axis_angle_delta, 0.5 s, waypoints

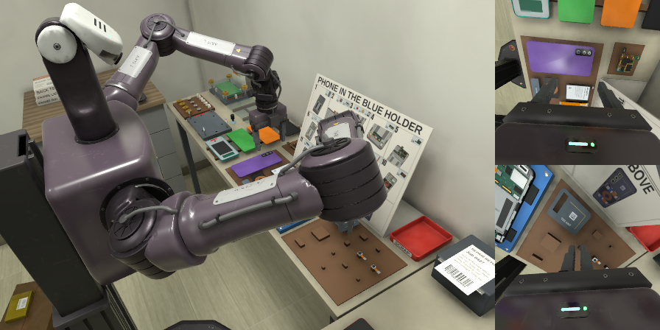R 512 -169 53, 1 0 -100, 71 -70 0, 10. L 527 222 97, 0 0 -100, 100 0 0, 81. Base. Camera 75 -651 723, 31 75 -58, 88 -45 -11

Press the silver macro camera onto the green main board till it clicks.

right position: -0.4 -10.7 -0.8; rotation: -0.88 0.41 -0.22 0.2; gripper: 1.0
left position: 0.0 -0.1 0.0; rotation: 0.96 0.26 -0.10 0.1
base: 0.0 0.0 0.0
